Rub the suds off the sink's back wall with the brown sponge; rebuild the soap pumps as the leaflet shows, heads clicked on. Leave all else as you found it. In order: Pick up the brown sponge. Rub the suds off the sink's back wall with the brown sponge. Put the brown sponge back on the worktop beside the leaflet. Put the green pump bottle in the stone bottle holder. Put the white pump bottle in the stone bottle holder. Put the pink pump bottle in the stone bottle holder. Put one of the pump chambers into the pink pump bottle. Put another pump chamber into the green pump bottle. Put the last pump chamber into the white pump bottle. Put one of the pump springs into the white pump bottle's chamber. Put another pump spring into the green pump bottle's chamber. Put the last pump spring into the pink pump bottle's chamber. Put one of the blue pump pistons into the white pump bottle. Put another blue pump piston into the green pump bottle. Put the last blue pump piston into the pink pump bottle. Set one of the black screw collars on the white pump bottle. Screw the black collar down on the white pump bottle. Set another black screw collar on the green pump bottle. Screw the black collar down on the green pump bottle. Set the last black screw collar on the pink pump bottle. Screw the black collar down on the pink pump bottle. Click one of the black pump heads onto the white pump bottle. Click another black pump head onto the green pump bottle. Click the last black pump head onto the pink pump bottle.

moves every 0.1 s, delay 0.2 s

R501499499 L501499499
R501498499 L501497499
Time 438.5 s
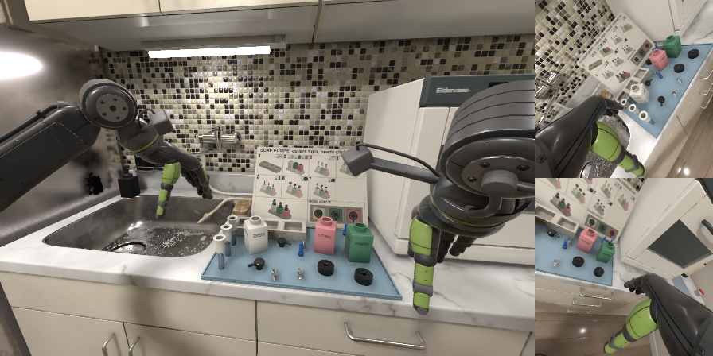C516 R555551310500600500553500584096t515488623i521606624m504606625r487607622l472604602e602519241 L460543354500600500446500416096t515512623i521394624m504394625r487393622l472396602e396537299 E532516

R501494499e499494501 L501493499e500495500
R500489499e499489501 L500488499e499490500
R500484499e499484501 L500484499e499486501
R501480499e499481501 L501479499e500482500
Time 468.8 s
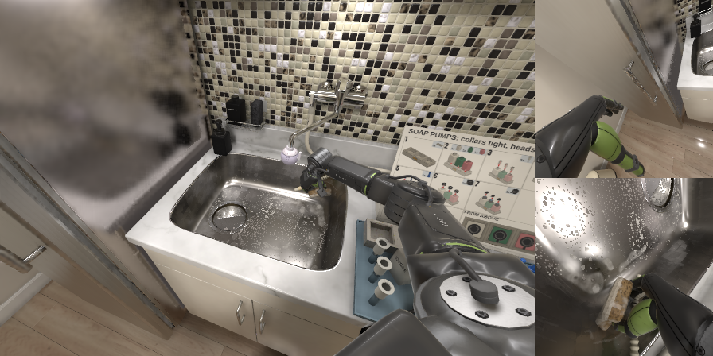C541 R557648406563571533422556529028t516524625i524571626m507563626r490540564l479539558e585580322 L369532255500600500547500412096t515512623i521394624m504394625r487393622l472396602e386527171 E472541

R502502499500500501500
R491517508500491500500
R482523511500491500500t500506499
R484519509501495501500
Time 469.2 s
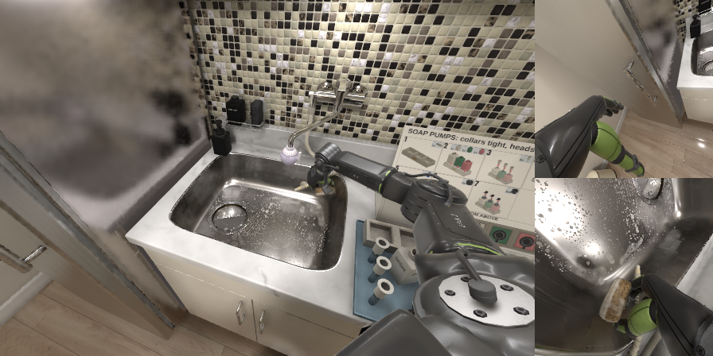C541 R559645404563572530423554533028t515524625i524571626m507563626r490540564l479539558e585581322 L369532255500600500547500412096t515512623i521394624m504394625r487393622l472396602e385527172 E472541

R501504500501500502500
R516491490502505503500
R519485486503509504500
R514490488502509503500
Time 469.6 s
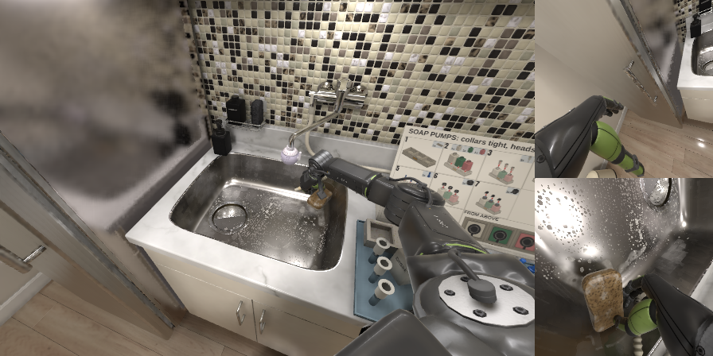C541 R557650406561572533421553531021t515529625i524569626m507560625r490540564l479539558e585582321 L369532255500600500547500412096t515512623i521394624m504394625r487393622l472396602e386527171 E472541

R502505499500501501500t500498500i500496500m500506500r500500502l500500501
R490519508499494500500m500507500
R489517509500495500500i500495500m500507501l500500501
R495507504500498500500i500495499m500503500
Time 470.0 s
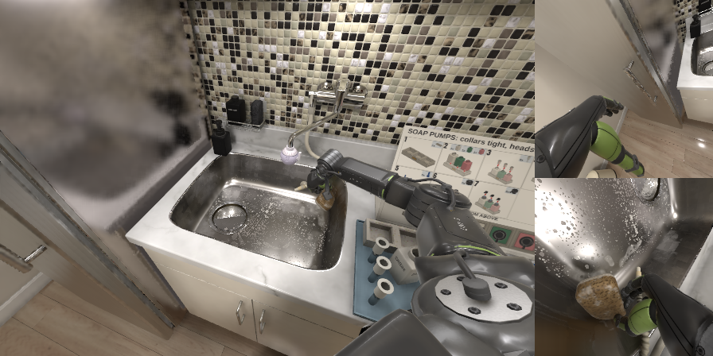C541 R558651405559574532420549535022t515529624i524568626m507565625r490540566l479539559e586583321 L369532255500600500547500412096t515512623i521394624m504394625r487393622l472396602e385527172 E472541

Rm500499500
hold
Ri499496499
hold
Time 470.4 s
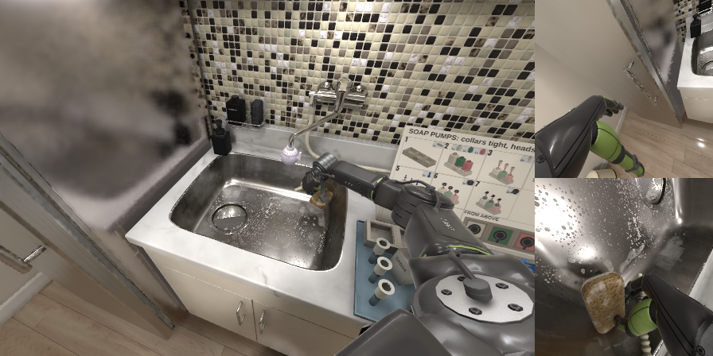C541 R556653406559574533419549533023t515528624i524566626m507567625r490540566l479539559e584583321 L369532255500600500547500412096t515512623i521394624m504394625r487393622l472396602e385527171 E472541

R500499500
Rt500501500e500495502
Re502490503
Ri500497499e502487505
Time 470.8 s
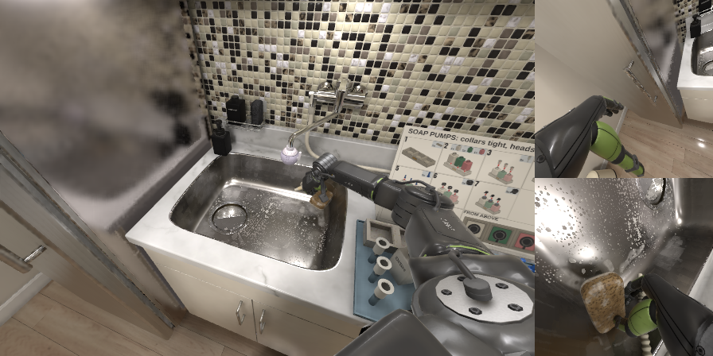C541 R556653406559574533419549533023t515527624i524565625m507566625r490540566l479539559e584583322 L369532255500600500547500412096t515512623i521394624m504394625r487393622l472396602e385527171 E472541

R501500499t501501500e501487505
Rt501502500e500487505
Re499488505
Re499488504
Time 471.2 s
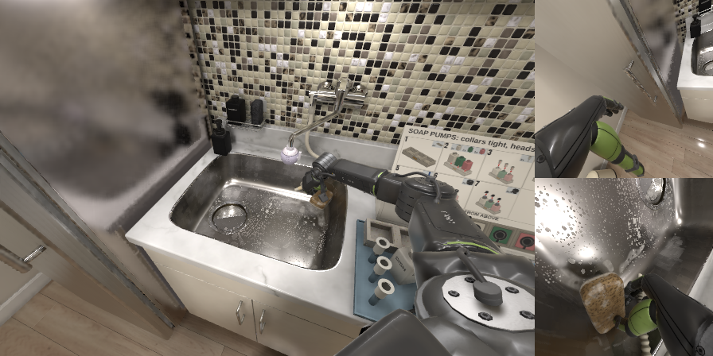C541 R556652406559574533419549533022t515528625i524565625m507566625r490540566l479539559e584577324 L369532255500600500547500412096t515512623i521394624m504394625r487393622l472396602e385527171 E472541

Ri499498499
R502499499e499495503
hold
Ri500498500
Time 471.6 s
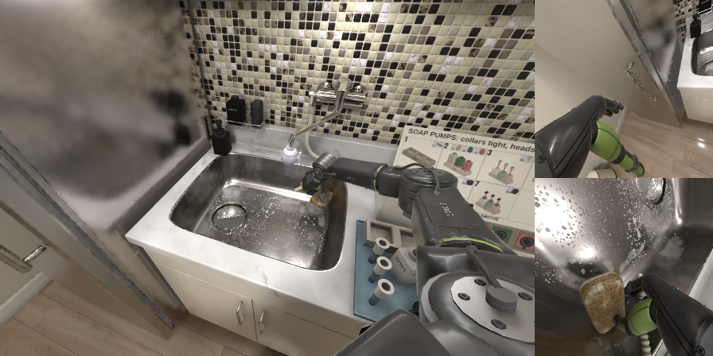C541 R556653406559574533419549533022t515528625i524565625m507566625r490540566l479539559e584573325 L369532255500600500547500412096t515512623i521394624m504394625r487393622l472396602e385527171 E472541

hold
Rt501501499
hold
R500501499t500502500i500498500
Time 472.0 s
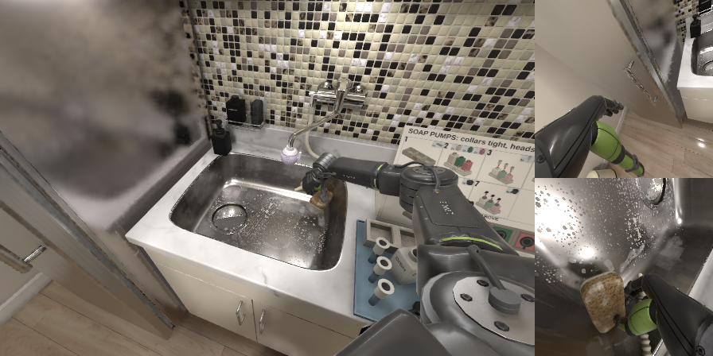C541 R556652406559574533419549533022t515529625i524566625m507566625r490540566l479539559e584573326 L369532255500600500547500412096t515512623i521394624m504394625r487393622l472396602e385527171 E472541

R500505499t501509498i499495499m500496499r500500498l500500499
R499509498t501517495i499491497m499493497r500500497l500500497
R498512497t502519494i498489497m499491497l501500497
R497514497r500500497
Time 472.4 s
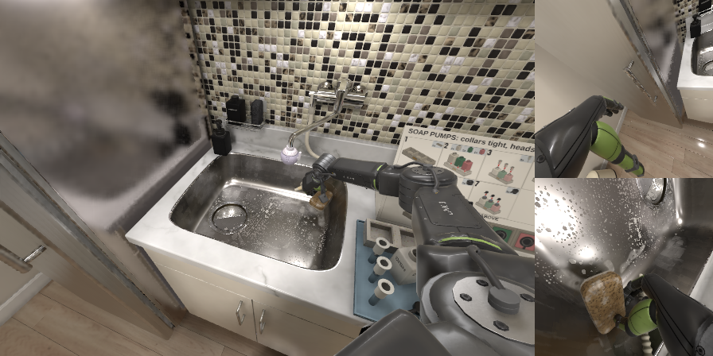C541 R556655405559574533419549533015t515535623i524566625m506562624r490540565l479539558e583574326 L369532255500600500547500412096t515512623i521394624m504394625r487393622l472396602e385527171 E472541

R496513497501499500500r500500497l501501497
R494511496501498500500i499491497r500500497
R491511494502497499500t502510497i499491498r500500497l500500498
R489509493503496498500t501508498i500492498m500497499r500500497l500500498
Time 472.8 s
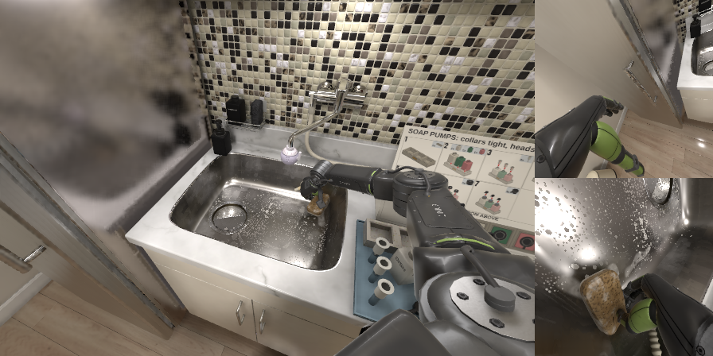C541 R554660404559574534419549533007t515539622i523564625m506559623r490540561l479540555e581577326 L369532255500600500547500412096t515512623i521394624m504394625r487393622l472396602e385527171 E472541

R487506492503495498500t501506498i500493498l500500498
R486505492503494497500t501504499i500494499m500499500r499501498l500501498
R485505491503494497500t501502500i499496499m500500501
R485505491503494498500t501501500i499497499m500501501r500502499
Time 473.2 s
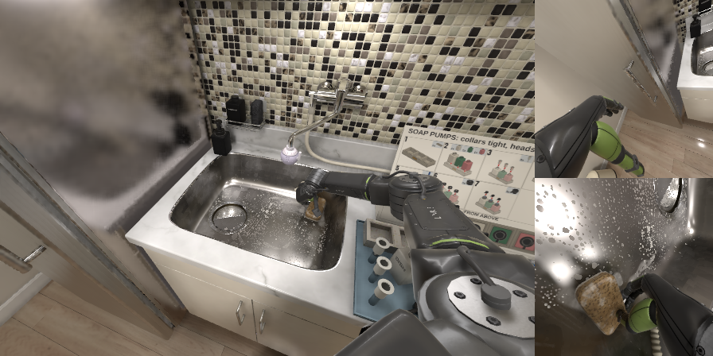C541 R548664401558570542419551529008t514537623i524563625m506559623r490540558l479540552e580579325 L369532255500600500547500412096t515512623i521394624m504394625r487393622l472396602e385527171 E472541

R486504492503494498500t501501500r500502500l500501501
R487504493503495497500i500497499r500501502l500500502
R488504493502495497500t501502500i500497500r500500503l500500503
R491502494502496498500m500501501l500500502
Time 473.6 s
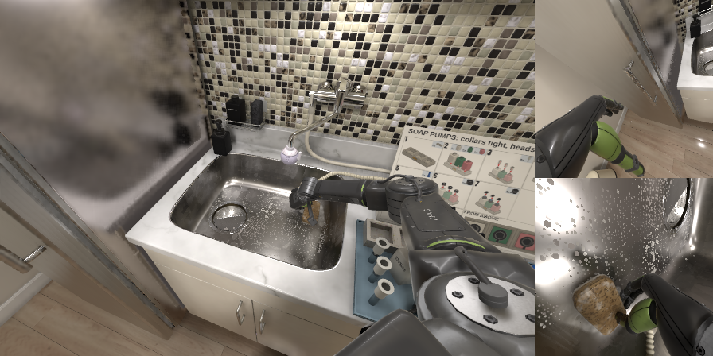C541 R542666399557566549418552524013t514534624i524563625m506560625r490542558l479541552e579581325 L369532255500600500547500412096t515512623i521394624m504394625r487393622l472396602e385527171 E472541

R495499496t501498500i500501500m501504501r500500502l501499502
R498495499t502495500i500504500m501507501r500500503l501499504
R498492501t502482499i499517499m500519500r499501503l500500503
R496489501t501476499i499522499m500521500r500500502l500500503
